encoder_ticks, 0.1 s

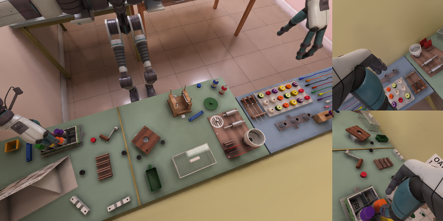R joints 124 86 -94 113 94 -50 -11, 654 -430 110, 0 -1 -100, 80 59 -1, 15, tips 21 33 153, 23 83 155, 9 54 85. L joints 99 100 -46 103 95 -69 6, 599 659 325, 0 0 -100, -100 0 0, 119, tips 22 14 152, 30 -130 154, 6 -130 154. Torso joints 295. Base. Camera 957 14 767, -41 12 -91, 27 96 0
3460,3024,984,3337,3123,1484,1917,15,21,33,153,23,83,155,9,54,85,3173,3182,1521,3214,3124,1261,2115,119,22,14,152,30,-130,154,6,-130,154,295,0,0,2048

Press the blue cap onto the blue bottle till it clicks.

3481,3015,1024,3363,3132,1431,1945,18,21,31,153,22,85,155,9,53,91,3173,3181,1521,3214,3124,1261,2115,119,22,14,152,30,-130,154,6,-130,154,295,0,0,2048
